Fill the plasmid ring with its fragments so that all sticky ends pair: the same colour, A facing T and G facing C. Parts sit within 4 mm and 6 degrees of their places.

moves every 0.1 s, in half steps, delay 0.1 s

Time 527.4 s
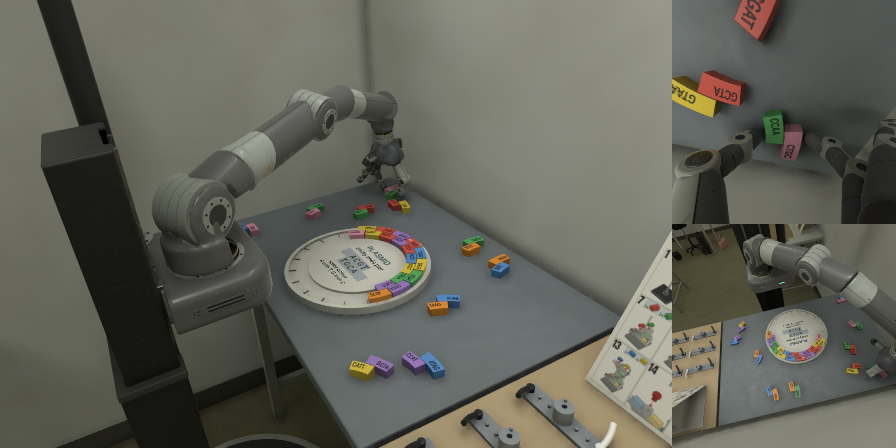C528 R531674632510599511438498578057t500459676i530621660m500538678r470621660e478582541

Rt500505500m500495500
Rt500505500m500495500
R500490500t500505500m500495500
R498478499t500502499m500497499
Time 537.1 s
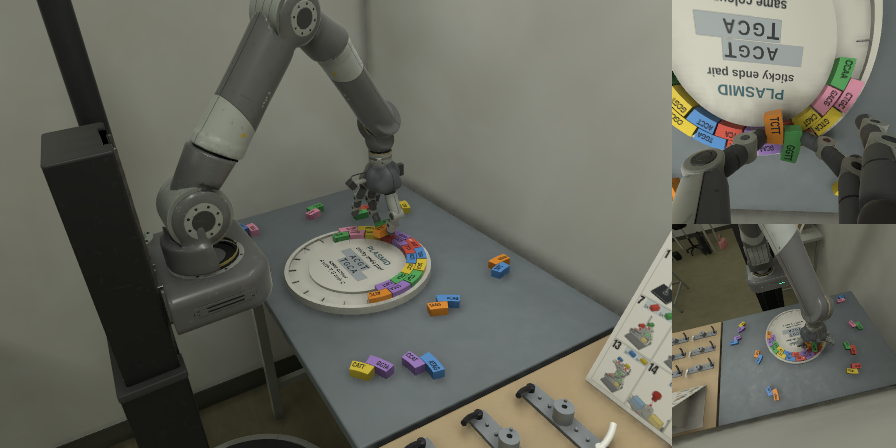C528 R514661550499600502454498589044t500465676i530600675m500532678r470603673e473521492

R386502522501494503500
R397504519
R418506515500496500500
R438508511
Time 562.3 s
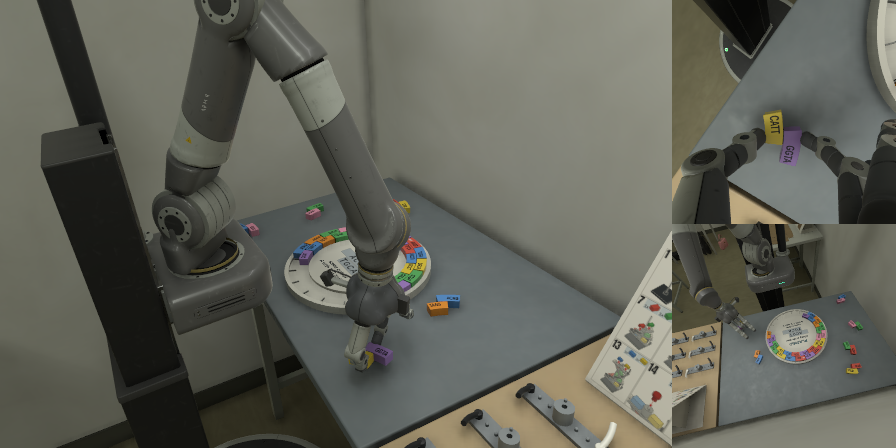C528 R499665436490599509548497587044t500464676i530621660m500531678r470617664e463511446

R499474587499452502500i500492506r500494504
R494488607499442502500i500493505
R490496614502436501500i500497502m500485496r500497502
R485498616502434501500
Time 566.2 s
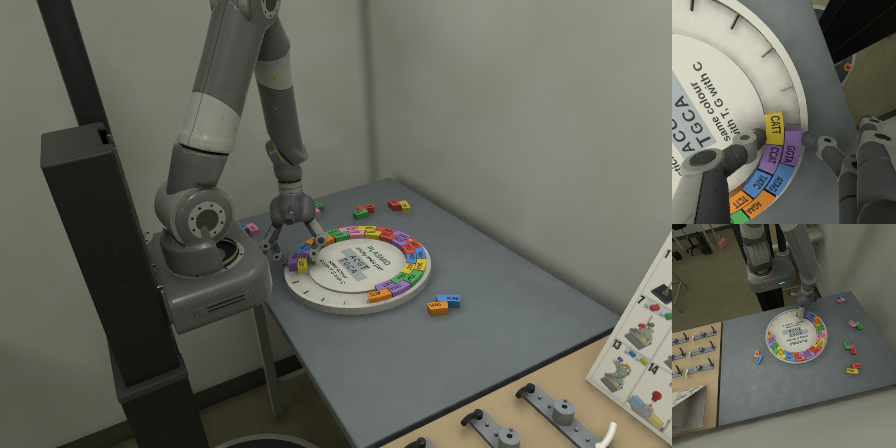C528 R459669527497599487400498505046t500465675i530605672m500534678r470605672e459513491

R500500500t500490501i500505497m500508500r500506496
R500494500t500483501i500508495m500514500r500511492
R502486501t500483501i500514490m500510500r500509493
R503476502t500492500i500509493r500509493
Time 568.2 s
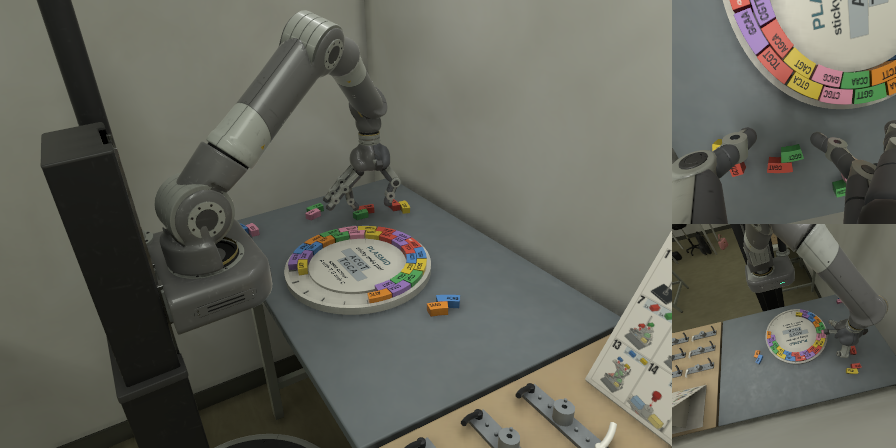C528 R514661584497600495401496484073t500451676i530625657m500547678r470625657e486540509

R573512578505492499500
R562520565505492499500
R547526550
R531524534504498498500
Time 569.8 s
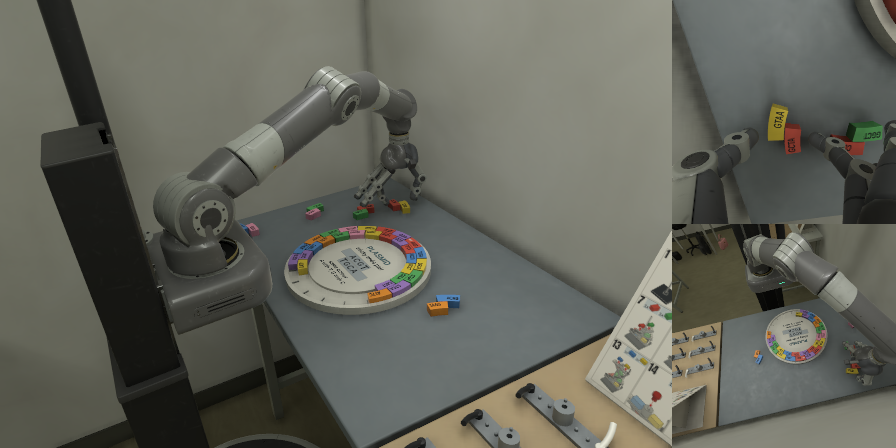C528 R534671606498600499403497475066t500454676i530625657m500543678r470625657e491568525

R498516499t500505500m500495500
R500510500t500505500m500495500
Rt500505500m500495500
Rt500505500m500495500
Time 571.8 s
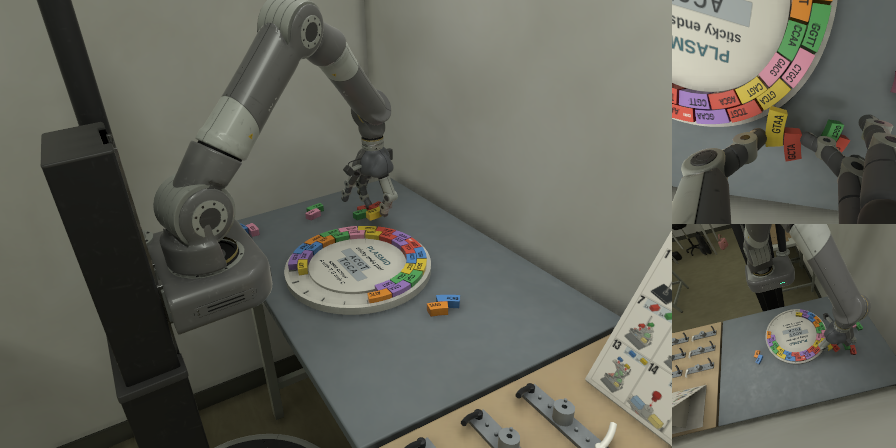C528 R512660573499600503448497585044t500465676i530603673m500532678r470603673e475530506

R445500418499590502500
R445500418499590502500r500496502
R446500416499590502500
R447500419499588502500
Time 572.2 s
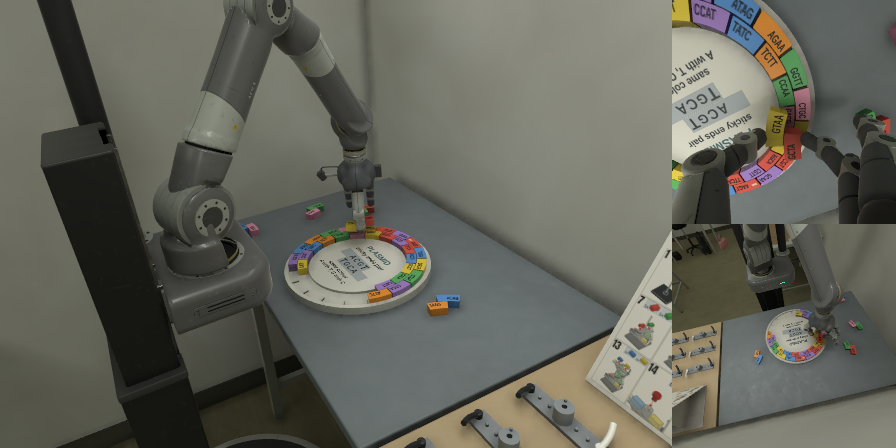C528 R500660555501600504514496599044t500465676i530598675m500532678r470597675e462518500

R447500419499588502500
R447500419499588502500
R450500423497584501500
R454500432497576501500
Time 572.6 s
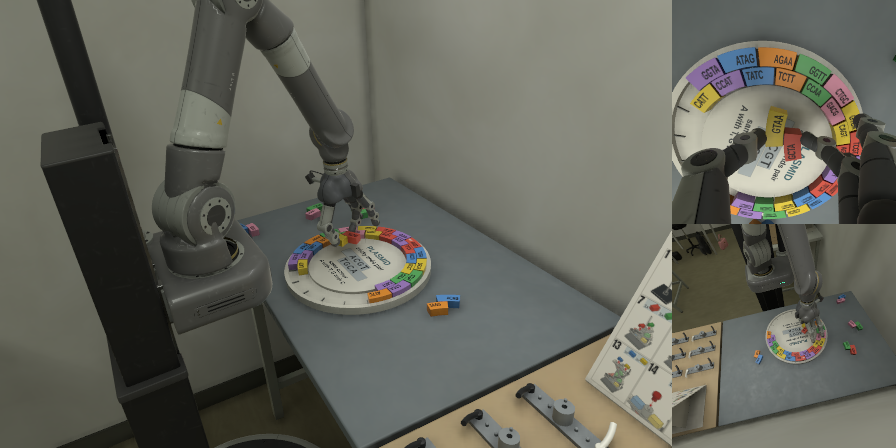C528 R489660537502600503573496568044t500465676i530598675m500532678r470595676e450511493

R464502447499560502500
R473504459499546502500
R485504473499530502500
R492502486500514500500
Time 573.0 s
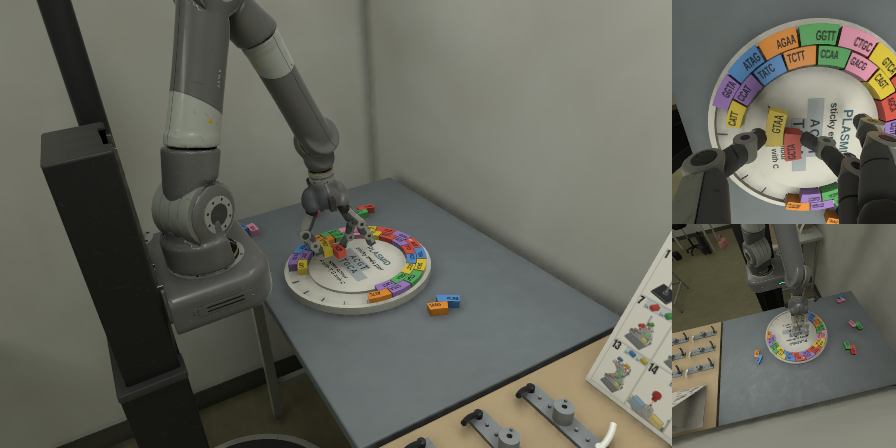C528 R481661525502600501595497531044t500465676i530598675m500532678r470595677e443508488

R497502494498504499500
R498500499497502501500
R500500500
hold
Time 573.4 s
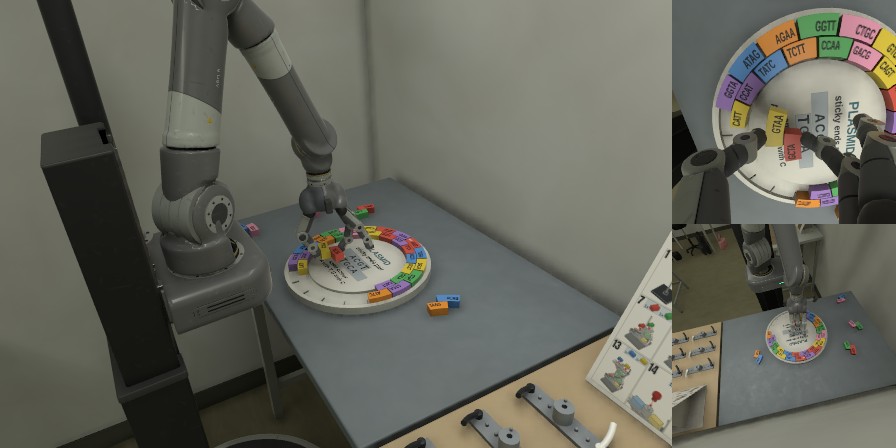C528 R481661524502600501596498527044t500465676i530598675m500532678r470595677e443507488

R500500500
hold
B499500500
B490500500
B476500500
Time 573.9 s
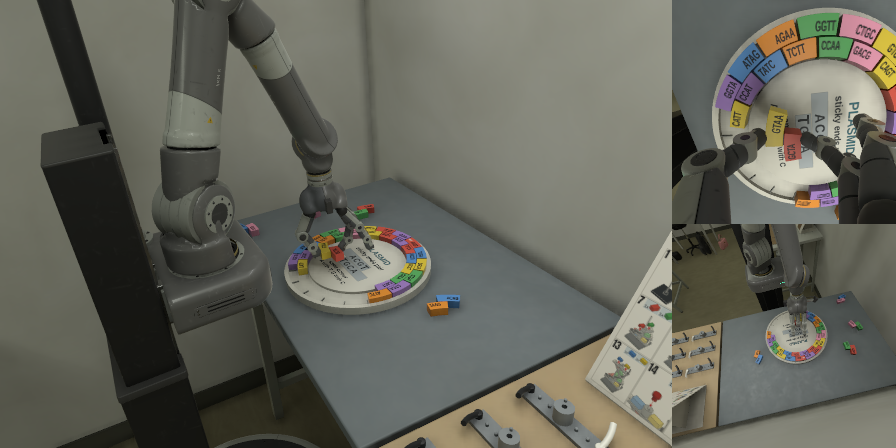C528 R481661524502600500596498527044t500465676i530598675m500532678r470595677e443507488

B462500500
B456500500
R498500499501500498500 B458500501
B469500501
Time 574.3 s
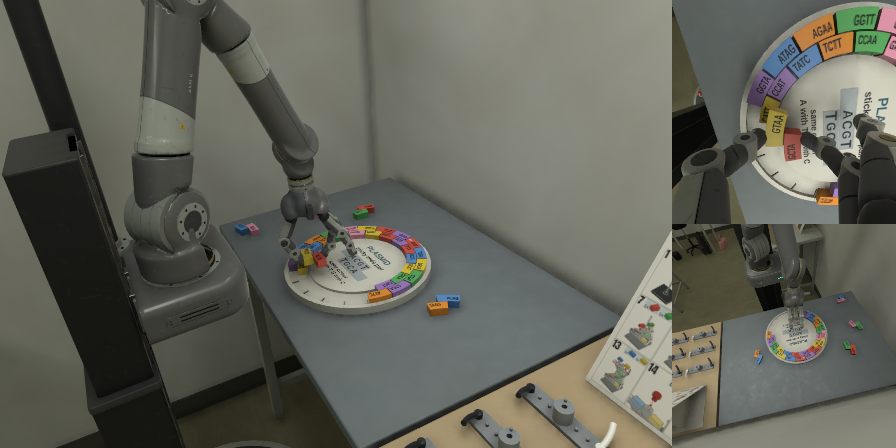C528 R467661518502600500596498527044t500465676i530598675m500532678r470595677e430507482

B486500500
hold
hold
hold
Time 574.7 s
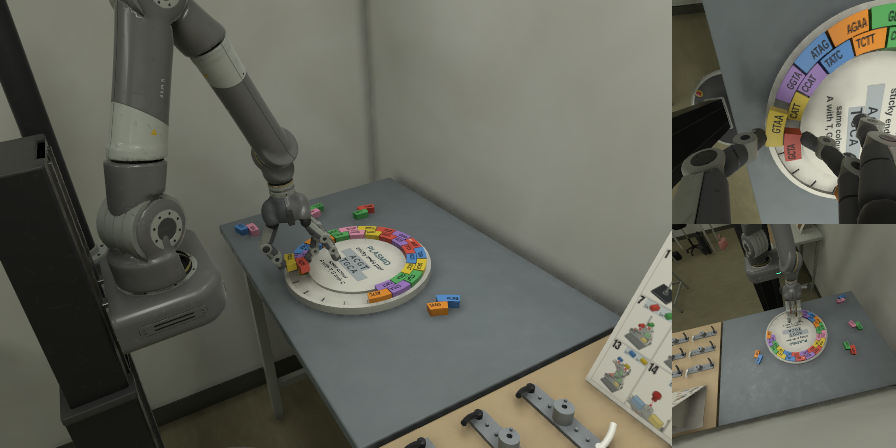C528 R460661514503600501596497527044t500465676i530598675m500532678r470595677e422507478

hold
hold
hold
R499504502
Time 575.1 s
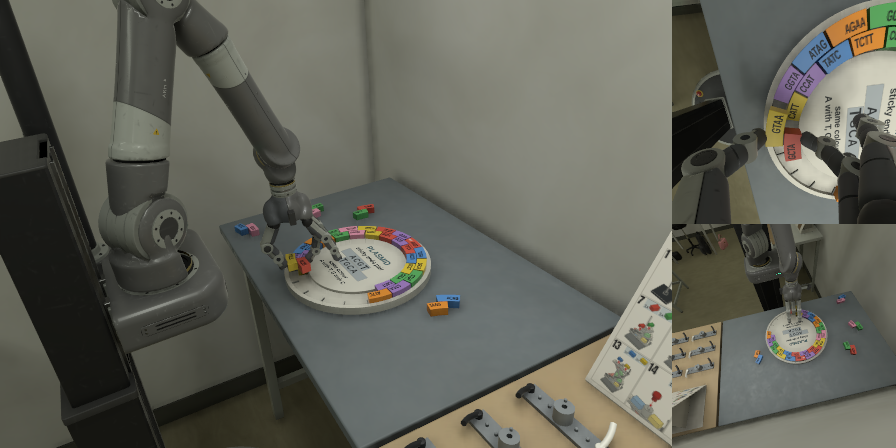C528 R460661514503600501596497527044t500465676i530598675m500532678r470595677e422507478

R499510502
R501520503
R502528501
R500530500
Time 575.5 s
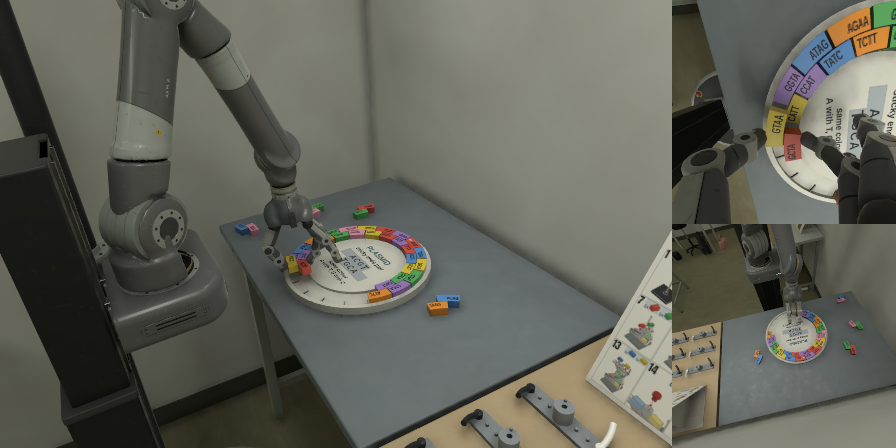C528 R460664515503600501596497527044t500465676i530598675m500532678r470595677e424508480

R501526498
R501516498
R500508500
hold
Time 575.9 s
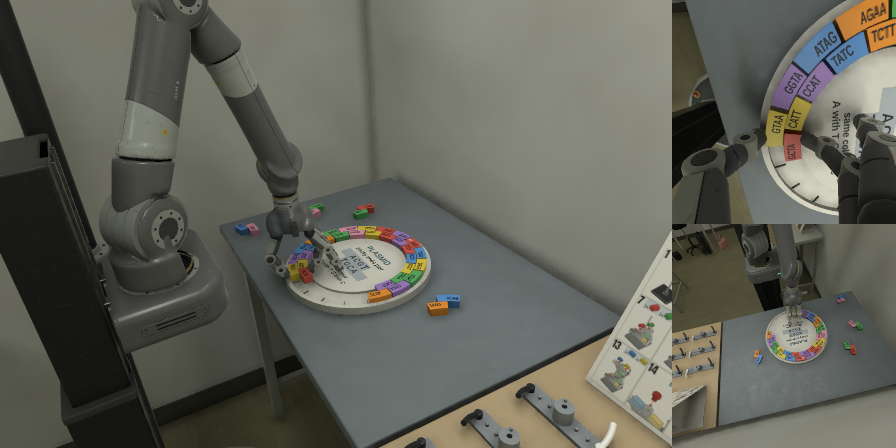C528 R461669515503600501596497527044t500465676i530598675m500532678r470595677e428511485

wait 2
Rt500505499m500492498
R500502500t500499500m500499500
Rt500498500m500501500
R500500500t500497500m500503500
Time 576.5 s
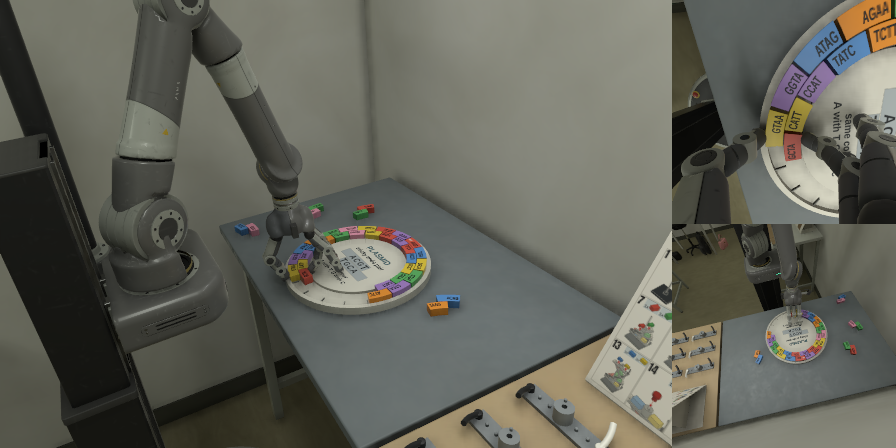C528 R461670515503600501596497527045t500464676i530598675m500533678r470595677e428511486

R498498499t500497500m500504500
R500494500t500492500i500508496m500509500r500509496
R500490500t500489500i500515491m500512500r500517491
R500486500i500515491r500518489
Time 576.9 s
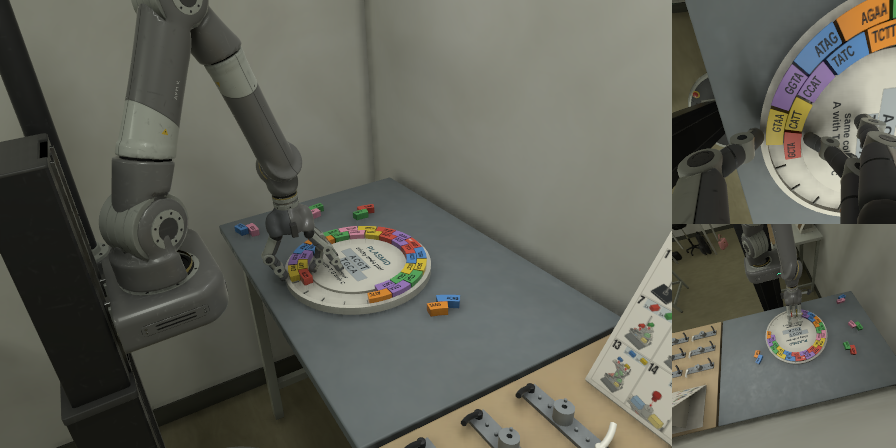C528 R461669515503600501596497527056t500459676i530602674m500539678r470599675e428511485

R502478504500502500500i500511492m500506500r500514491
R506470513500506500500i500510492r500512491
R518470533500518500500i500509493r500511491
R528476555500528500500i500509492r500508493
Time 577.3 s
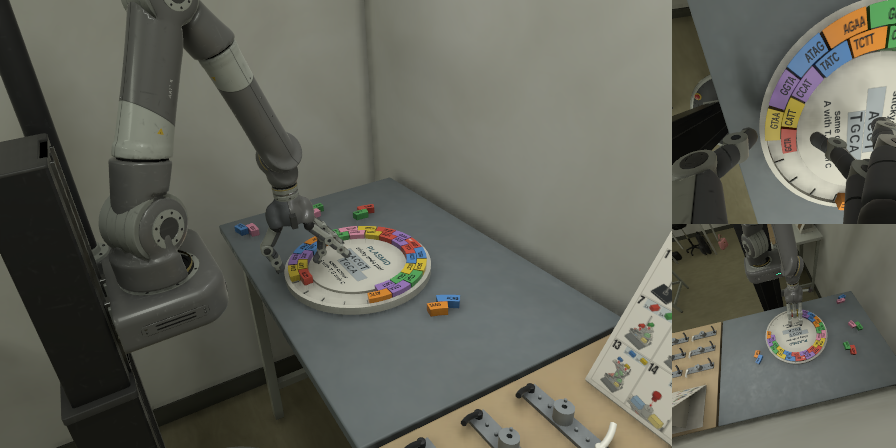C528 R461664517503600501597497523071t500452676i530617664m500546678r470617663e425509482

R542484579500540500500i500506495
R551492596500550500500
R555498605500554500500r500502499
R557500609500554500500
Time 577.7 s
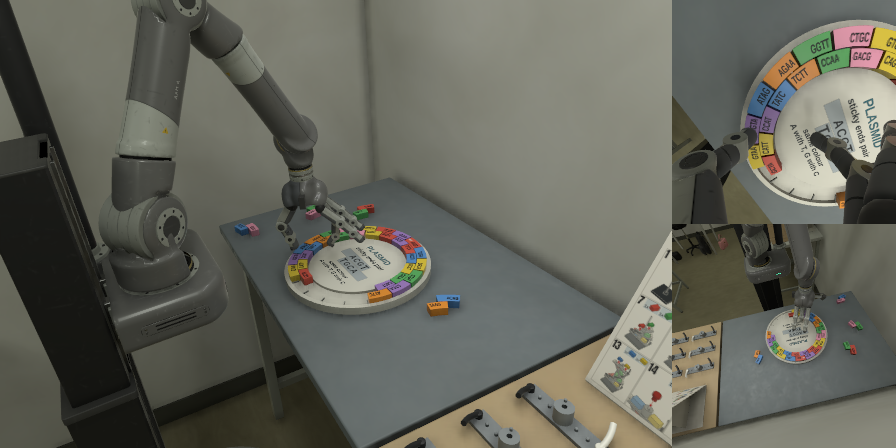C528 R471661535503600500599497490071t500452676i530625657m500546678r470624658e425513490

R557500609500554500500
R556500608501554498500
R557500609501556498500
R557500609503556499500r500502498
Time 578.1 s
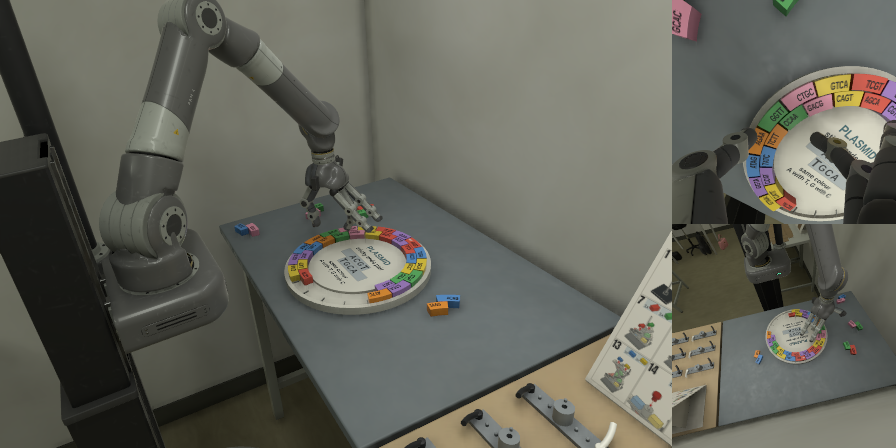C528 R484661559502600497586497450072t500451676i530624657m500546678r470623659e429524508

R556500611504554498500
R557500609502554497500
R554506603501552498500
R551512596503548499500
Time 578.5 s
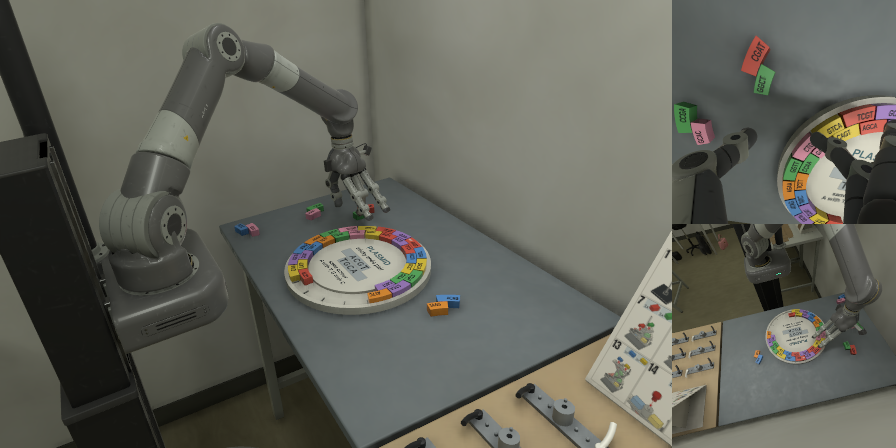C528 R496661583501600496558496418072t500451676i530624657m500546678r470623659e433541524

R544518580504540498500
R538524563504532498500
R526524543503520499500
R516520525503512499500
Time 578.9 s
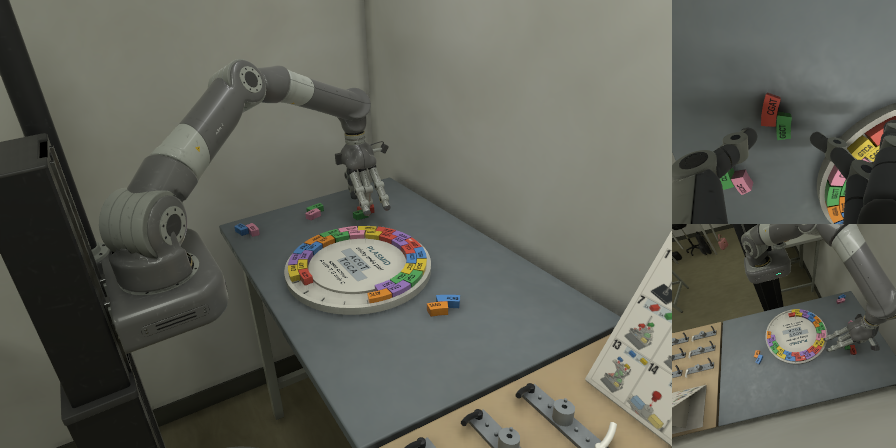C528 R504665599501600496532496405072t500451676i530624657m500546678r470623659e439561534

R507510511
R504504505503502499500
hold
hold
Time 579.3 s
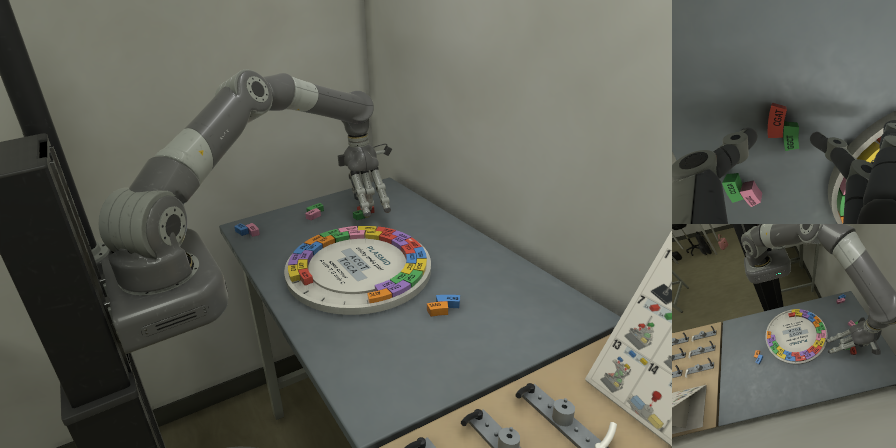C528 R506668602501600497528497404072t500451676i530624657m500546678r470623659e442567535

hold
hold
hold
R498508499t500503500m500497500r500502498
R497518498500498500500t500505500m500495500
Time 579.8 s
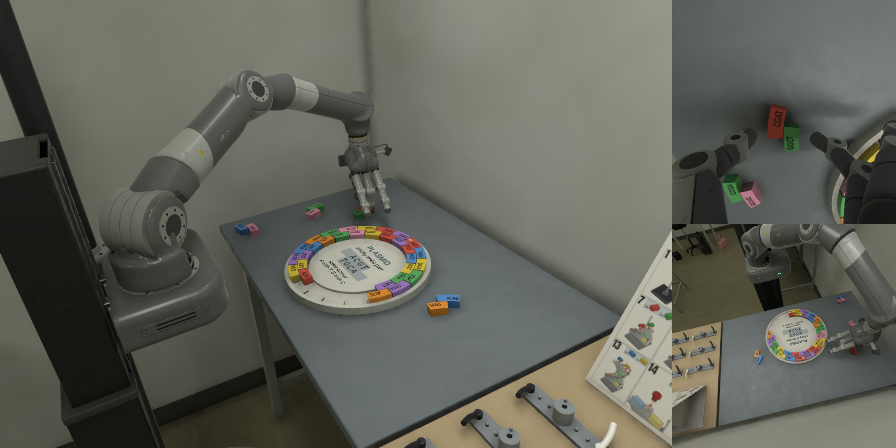C528 R506668602501600498528498404072t500451676i530624657m500546678r470623659e442567535

R497524498
R499524497t500505500m500495500
R499516497t500505500m500495500
R501508498t500505500m500495500
